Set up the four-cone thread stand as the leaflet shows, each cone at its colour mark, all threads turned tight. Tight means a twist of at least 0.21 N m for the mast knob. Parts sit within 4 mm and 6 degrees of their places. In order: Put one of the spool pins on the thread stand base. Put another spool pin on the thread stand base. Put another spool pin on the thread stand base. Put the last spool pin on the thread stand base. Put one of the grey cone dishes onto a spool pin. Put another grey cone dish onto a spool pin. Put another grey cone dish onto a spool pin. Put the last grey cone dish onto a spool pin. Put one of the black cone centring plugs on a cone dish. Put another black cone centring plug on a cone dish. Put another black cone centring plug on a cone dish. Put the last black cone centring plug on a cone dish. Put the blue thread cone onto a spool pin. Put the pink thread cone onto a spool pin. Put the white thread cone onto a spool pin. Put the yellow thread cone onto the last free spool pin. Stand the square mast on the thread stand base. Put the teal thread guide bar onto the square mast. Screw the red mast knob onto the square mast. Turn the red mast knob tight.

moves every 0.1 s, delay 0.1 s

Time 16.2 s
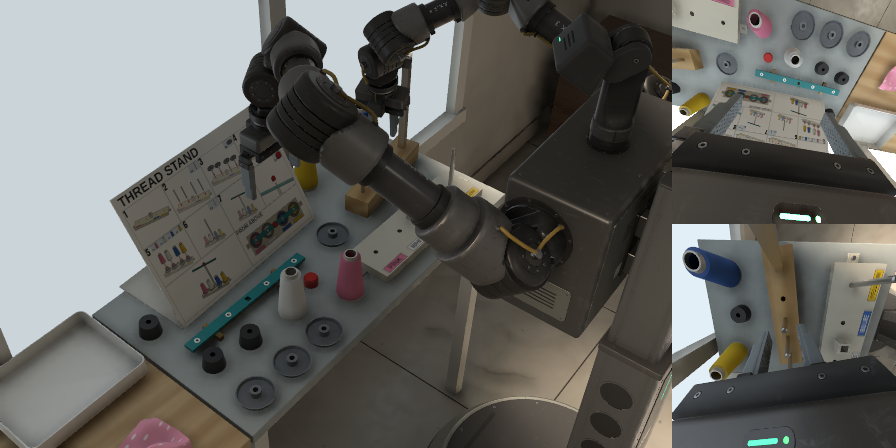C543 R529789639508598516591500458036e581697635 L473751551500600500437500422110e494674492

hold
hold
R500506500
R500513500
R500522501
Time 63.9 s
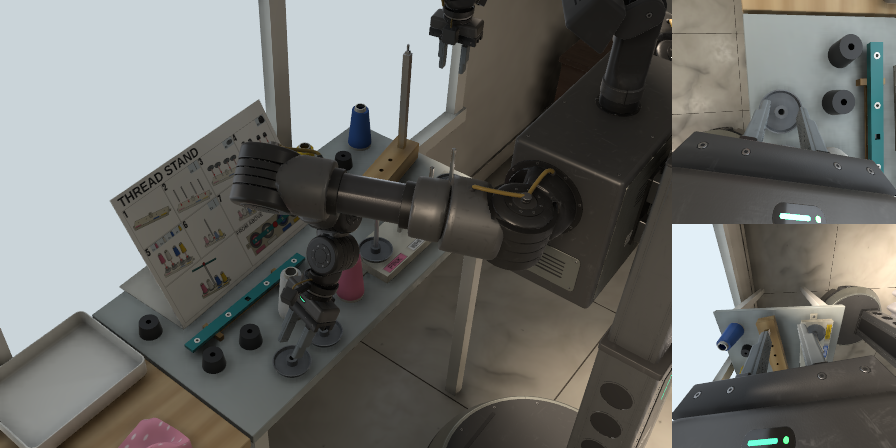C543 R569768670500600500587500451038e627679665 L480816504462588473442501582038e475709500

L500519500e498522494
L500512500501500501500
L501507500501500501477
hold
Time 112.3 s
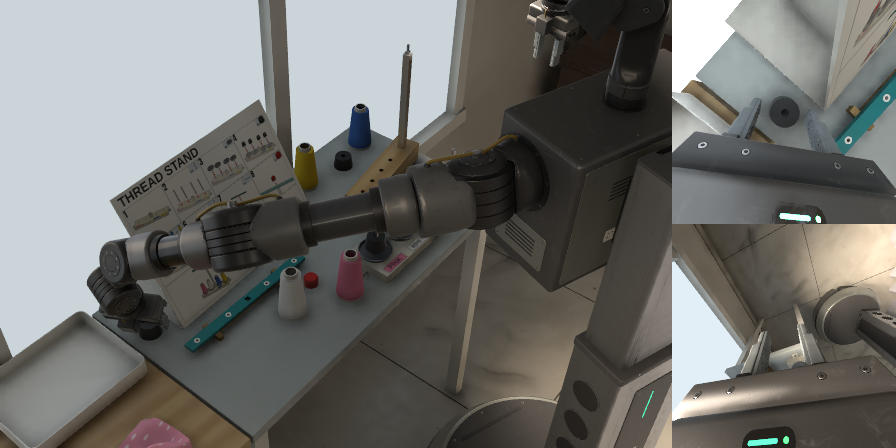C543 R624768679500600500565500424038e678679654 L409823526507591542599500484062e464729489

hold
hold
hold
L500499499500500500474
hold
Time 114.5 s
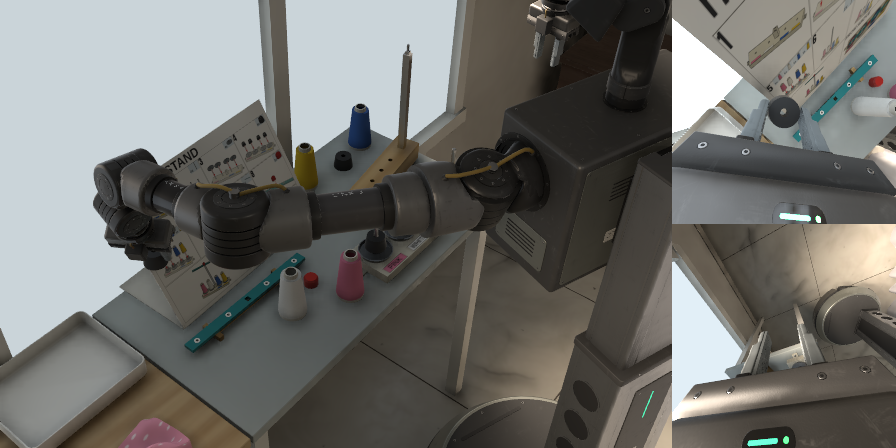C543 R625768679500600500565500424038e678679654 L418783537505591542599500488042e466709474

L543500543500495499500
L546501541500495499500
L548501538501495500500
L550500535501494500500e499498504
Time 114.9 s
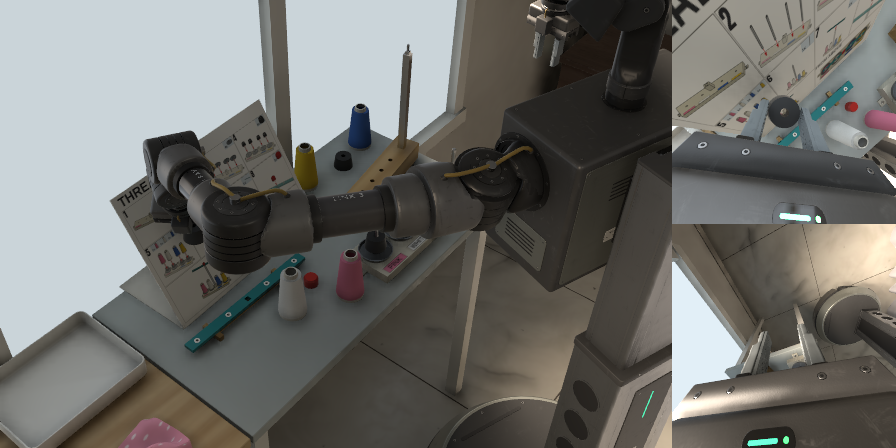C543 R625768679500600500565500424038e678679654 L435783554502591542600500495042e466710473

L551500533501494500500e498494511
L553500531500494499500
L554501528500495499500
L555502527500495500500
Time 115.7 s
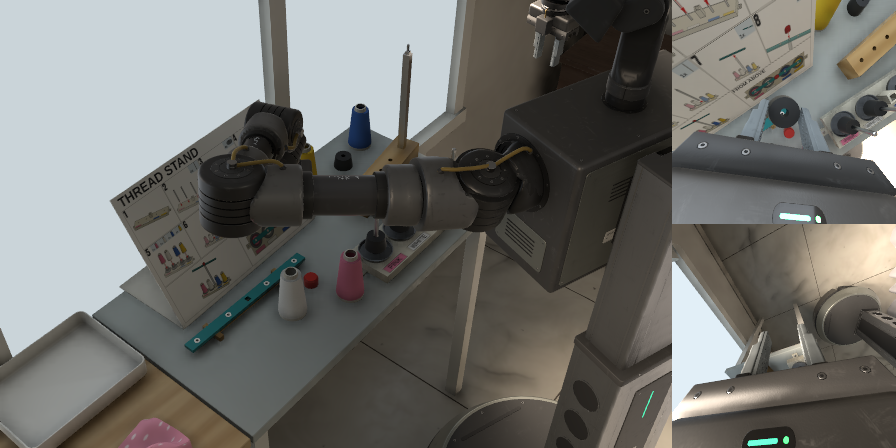C543 R625768679500600500565500424038e678679654 L478784576495591542599500511042e463706488

L556501523500495500500e502486562
L556501523500495499500e508486569
L556501523500494499500
L557501523500494500500
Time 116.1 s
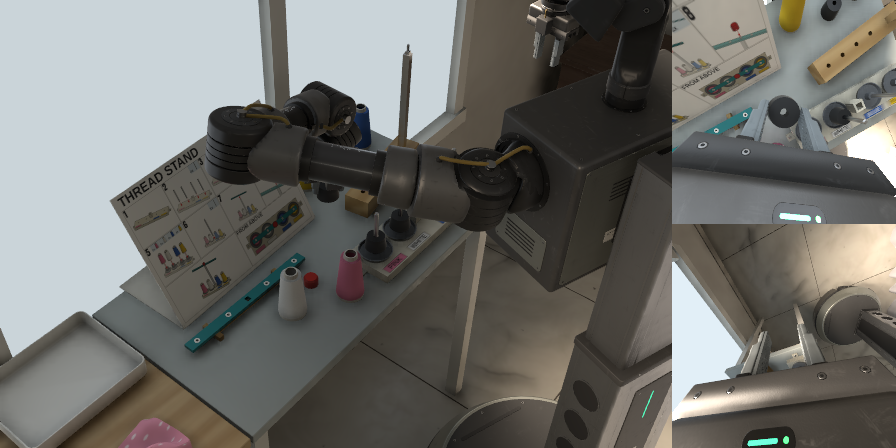C543 R625768679500600500565500424038e678679654 L500785585492591542598500518042e464701512

L557501523500494500500
L557501523500494500500
L557501523500494500500e552483581
L556501523500495500500e559484574
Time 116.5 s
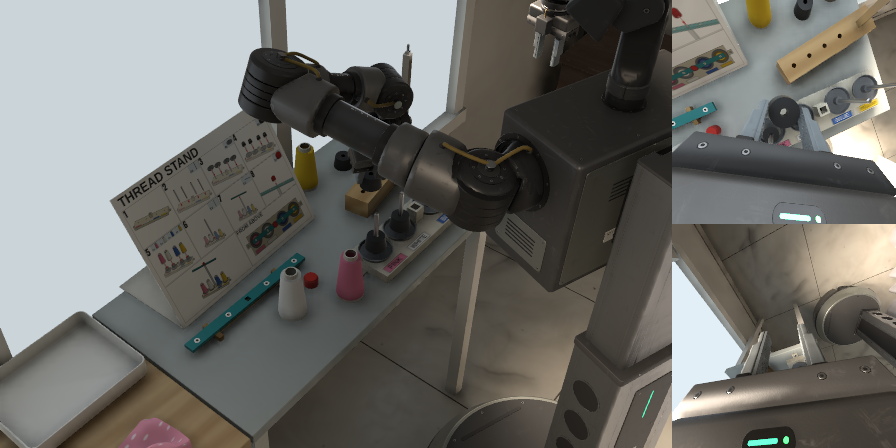C543 R625768679500600500565500424038e678679654 L520785593489591541597500525042e476696545

L555500522500495500500e562485564
L548500519500495500500e560482550
L538501514500496500500e552483536
L525501509500497500500e534488521
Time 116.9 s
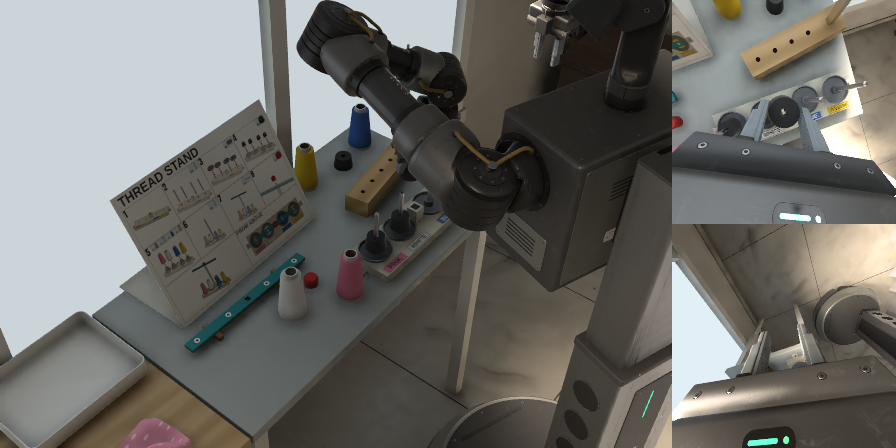C543 R625768680500600500565500424038e678679654 L543786603486591540594500533042e500689572

L514500506
L507500503
hold
hold
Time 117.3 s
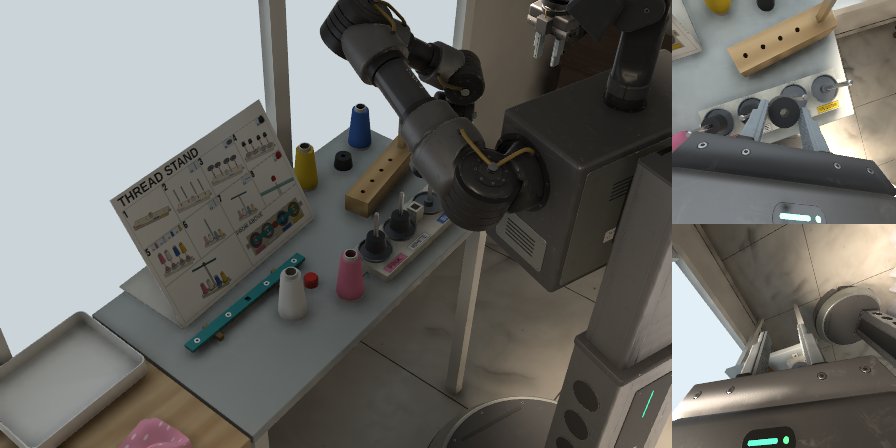C543 R625768679500600500565500424038e678679654 L549786605485591540594500535042e511687578

hold
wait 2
L503500505
L507500512
L512501521
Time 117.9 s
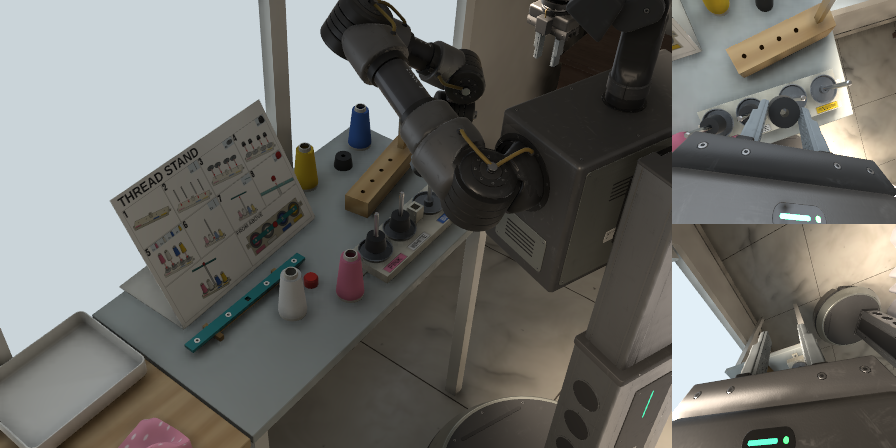C543 R625768679500600500565500424038e678679654 L549786606485591540594500534042e511687578

L515503524
L511507519
L506511510
L501513503
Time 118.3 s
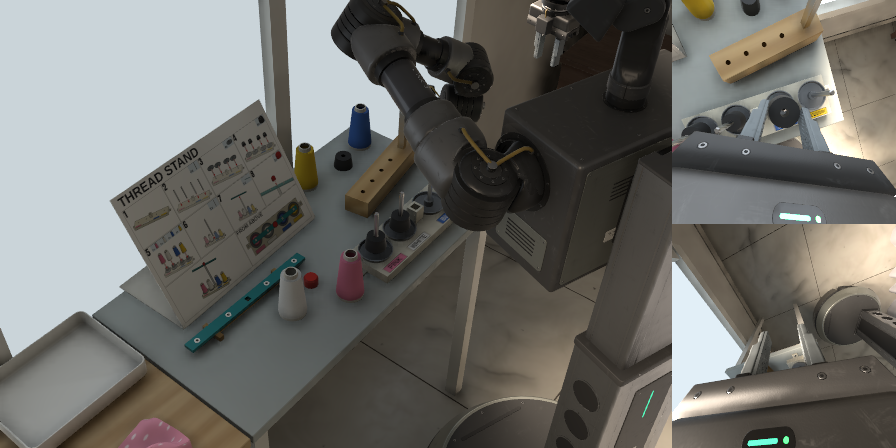C543 R625768680500600500565500424038e678679654 L554788614485591539594501535042e515689581

L500513500
L500514500
L501519500
L500525500
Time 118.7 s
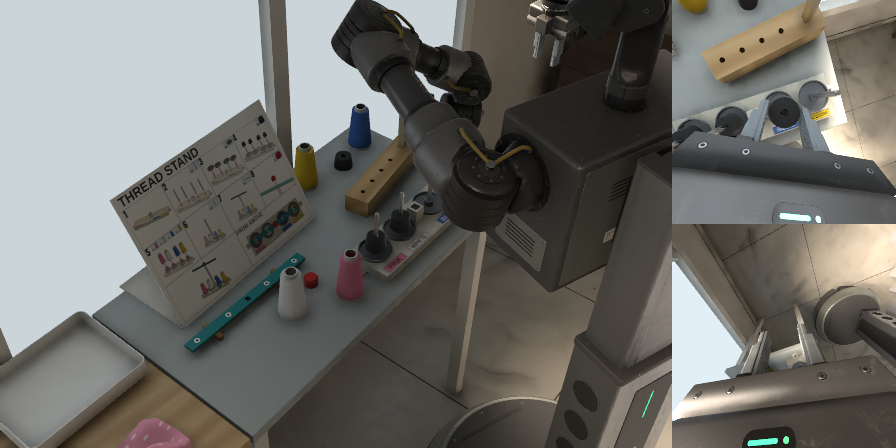C543 R625768679500600500565500424038e678679654 L554794615485591540594500534042e515694583

L500531500
L499534499e502528505
L499535499
L500529500
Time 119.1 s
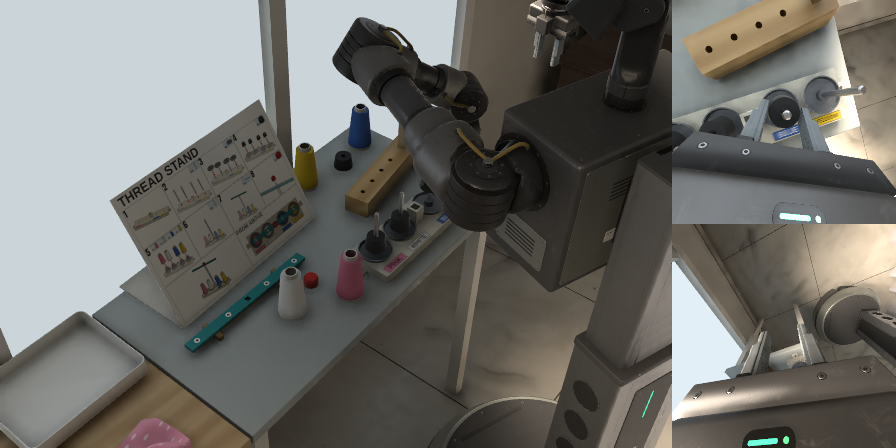C543 R625768680500600500565500424038e678679654 L554806615485591540594500535042e516705585

L501522500
L500514500
L500509499
hold
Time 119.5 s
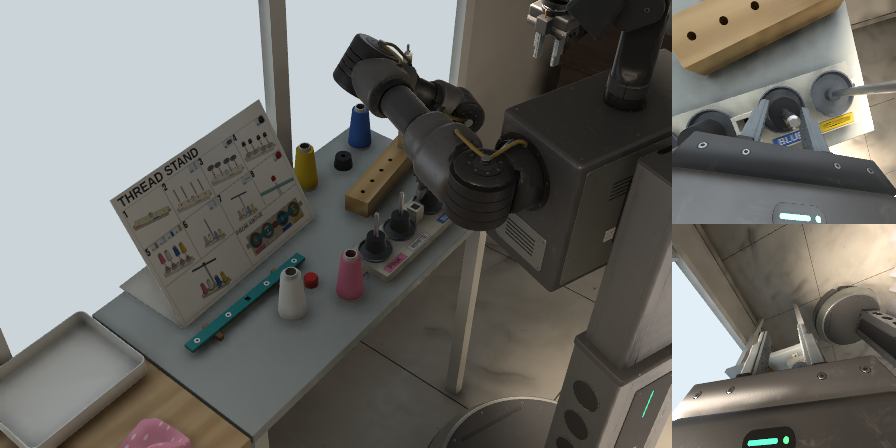C543 R625768679500600500565500424038e678679654 L554814615485590540594500534042e516713585

hold
hold
L500504499499499499520
hold
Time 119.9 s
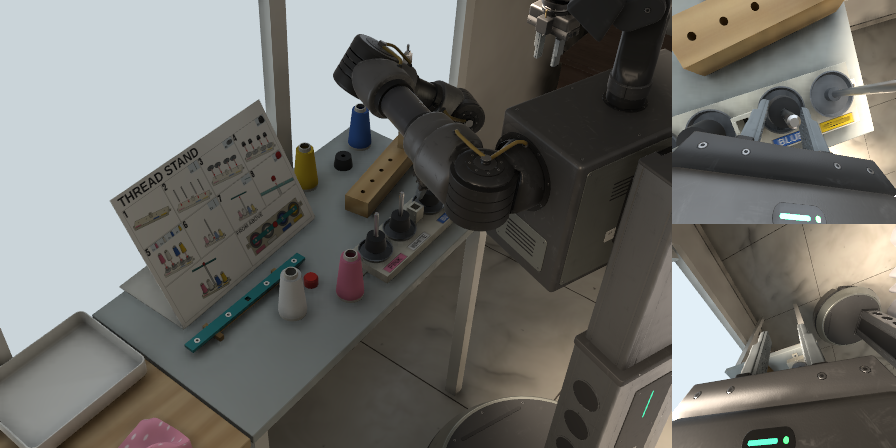C543 R625768679500600500565500424038e678679654 L554814615485590541594500534042e516713585

hold
hold
L500498500
L500493500
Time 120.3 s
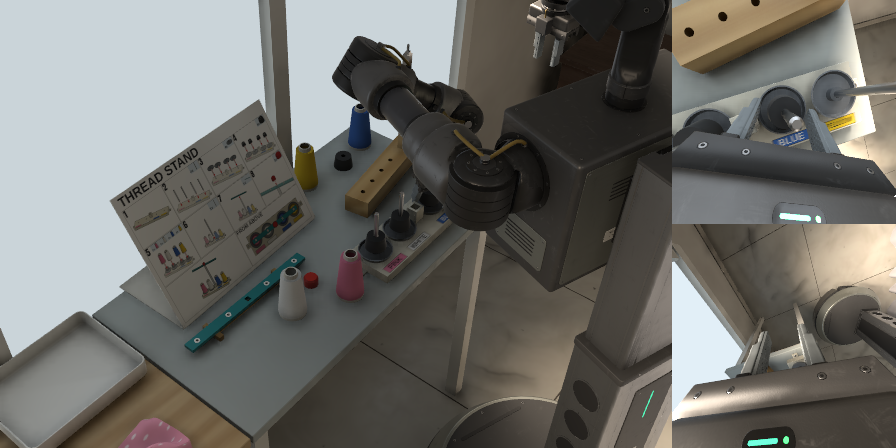C543 R625768680500600500565500424038e678679654 L554815615485591540594500535062e516714585

L499486500
L497475502
L493469506500499500500
L485473513500498500500
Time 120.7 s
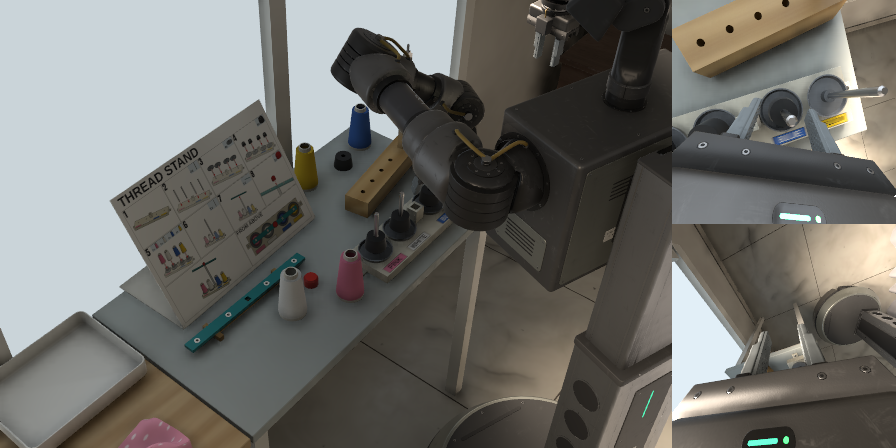C543 R625768680500600500565500424038e678679654 L554808615485591540594500535062e515710585

L477482521500497500500e487482491
L467492530500495500500e484492490
L460498536500494500500
L456502538500493500500
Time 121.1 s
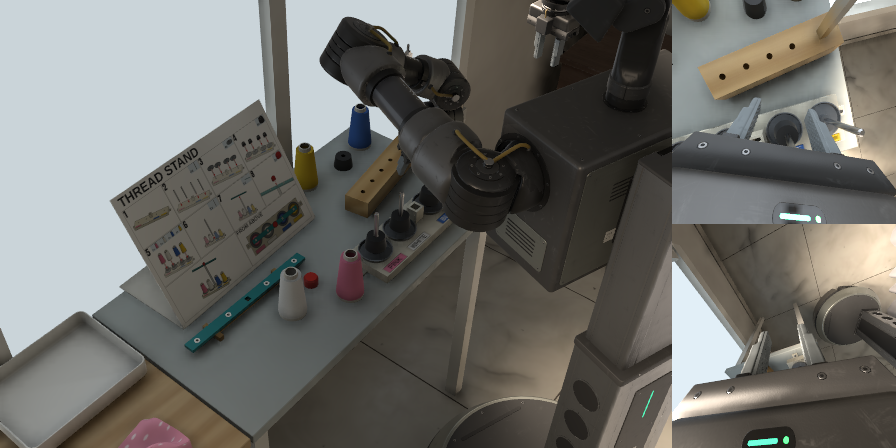C543 R625768679500600500565500424038e678679654 L544802625483591539592500540062e510702581

L455503539500493500500
L456502539500493500500
L456502539500494500500
L456502539501494500500e503507503
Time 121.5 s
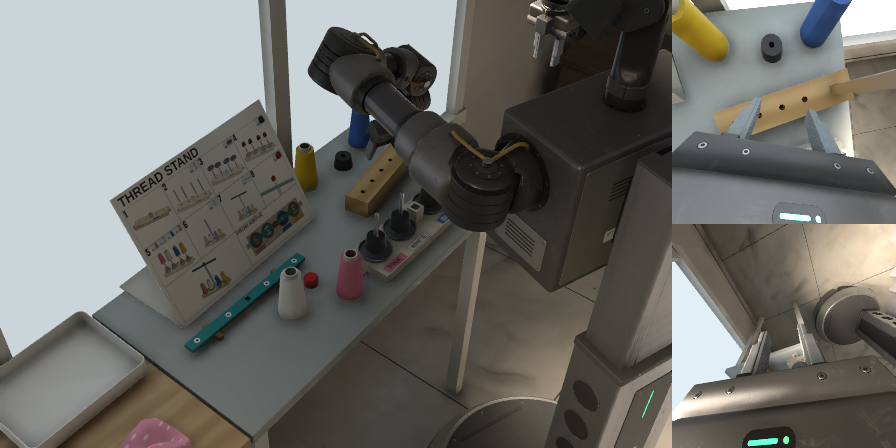C543 R625768679500600500565500424038e678679654 L526803640480591536587500549062e505705578

L457503537501494500500
L463505533501494501500
L470509527501495501500
L481515519501497500500
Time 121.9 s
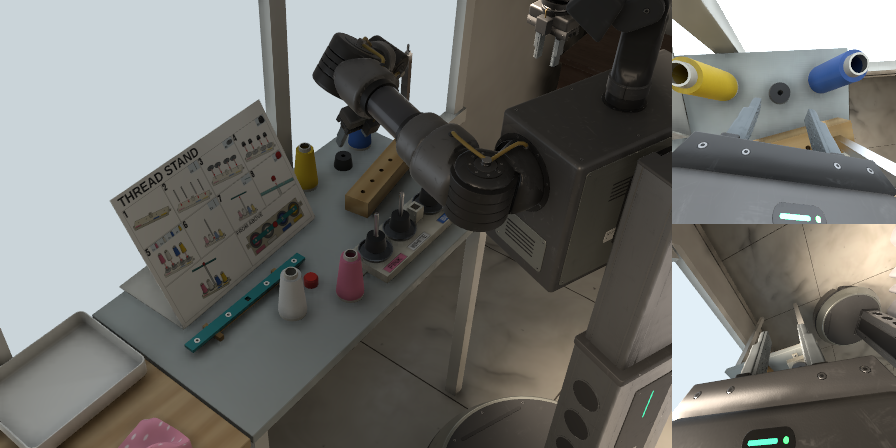C543 R625768679500600500565500424038e678679654 L510805654477591535583500556062e507709580

L488518511500498500500e506526503
L495516504e504522503
L499511501e502512500
L500505500
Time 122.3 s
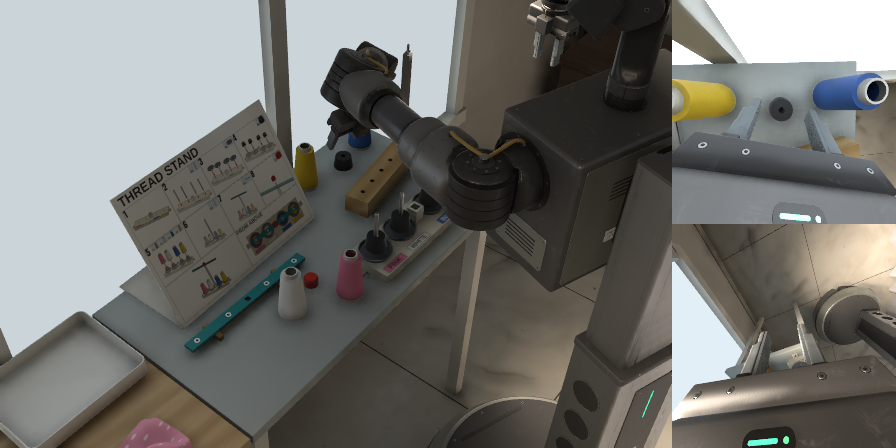C543 R625768680500600500565500424038e678679654 L505811658476591534582500558062e510718582

hold
hold
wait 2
L500504500
L500510500
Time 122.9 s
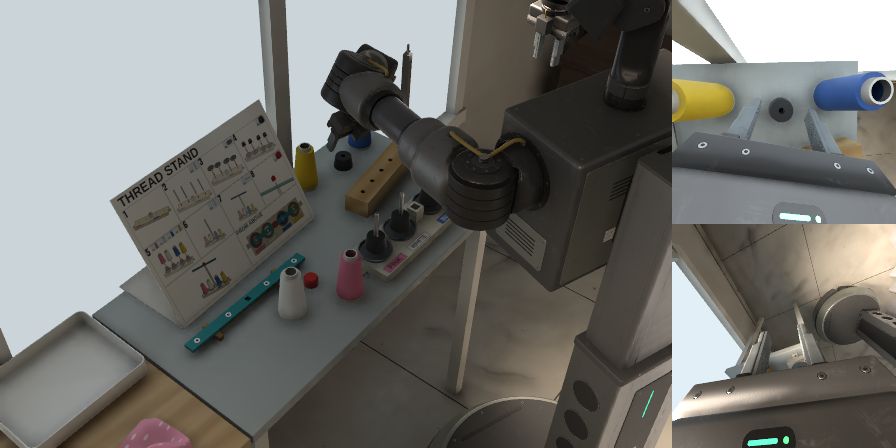C543 R625768679500600500565500424038e678679654 L505812658476591534582500558062e510719582

L501519499
L500524499
L500524499
L500519500
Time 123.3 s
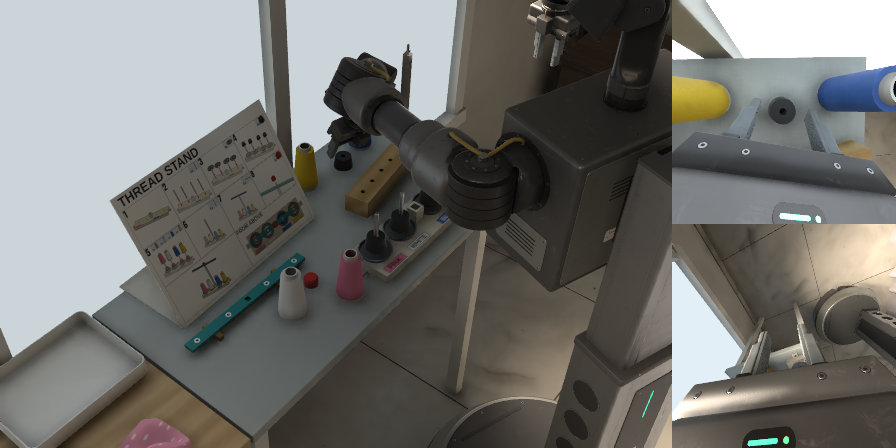C543 R625768679500600500565500424038e678679654 L506818658476591534582500558062e512724582

L500512500
L500507500
hold
hold
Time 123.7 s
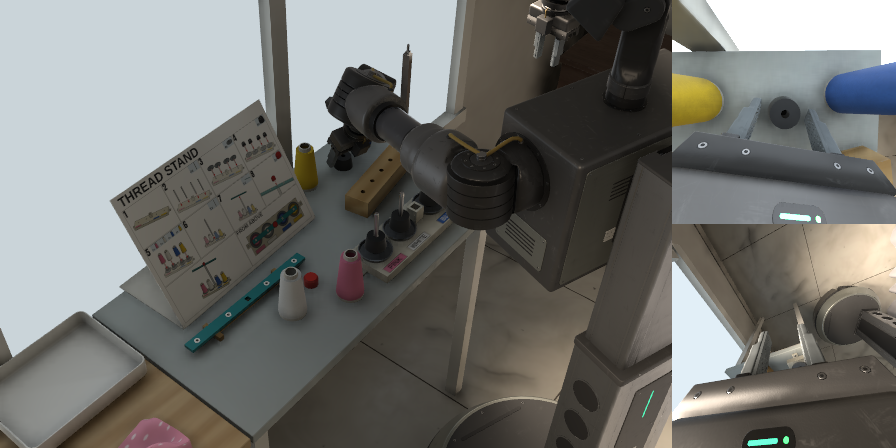C543 R625768680500600500565500424038e678679654 L505824658476591534582500558062e513729582

hold
L500500499500500500474
hold
L500500500
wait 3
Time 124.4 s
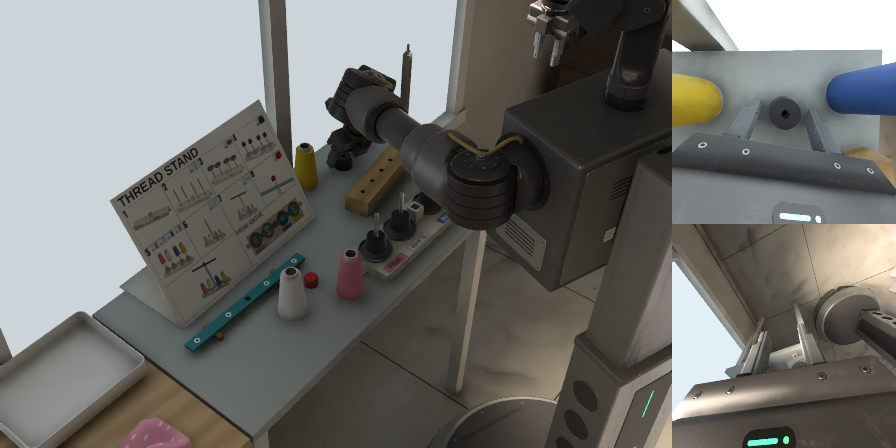C543 R625768679500600500565500424038e678679654 L505824658476591534582500558062e513729583

hold
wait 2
L500500500500500500493
L500496500500500500504
L500490499
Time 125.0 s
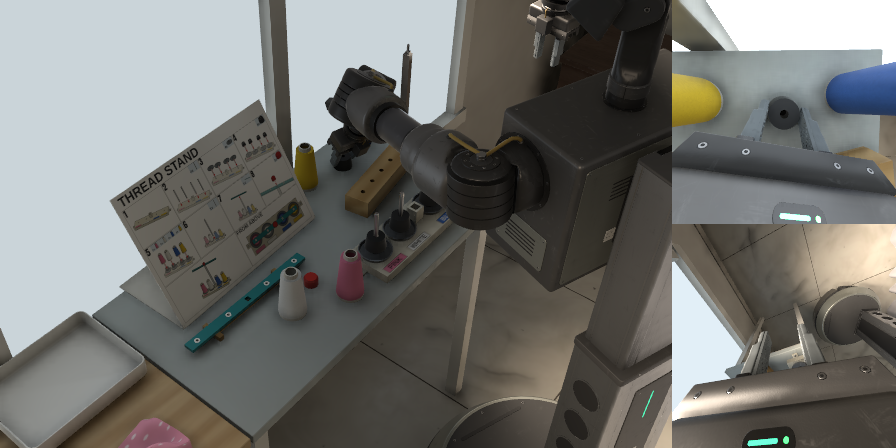C543 R625768679500600500565500424038e678679654 L505824658476591534582500558041e514729583

L503480498
L507469495
L516465490
L527468483
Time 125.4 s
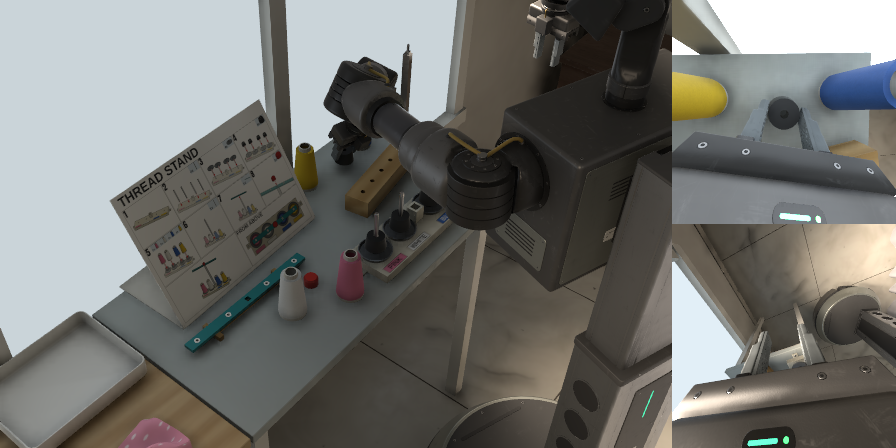C543 R625768680500600500565500424038e678679654 L507817658476591535582500558041e511723582

L536473477e494473498
Re500499499 L542477474e499476500
L545479471e504478502
L546480470
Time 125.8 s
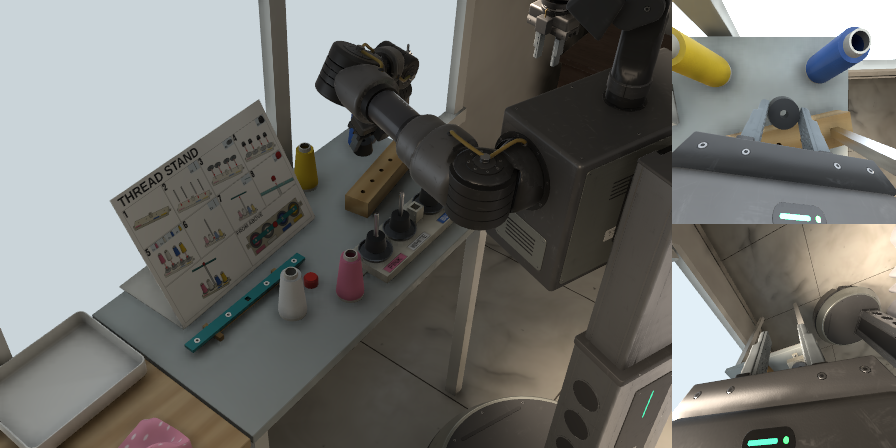C543 R625768680500600500565500424038e678678654 L519806650476590535582500558041e508712581

L547479471
L547481471
L547480471e524477510
L547480471e531469511
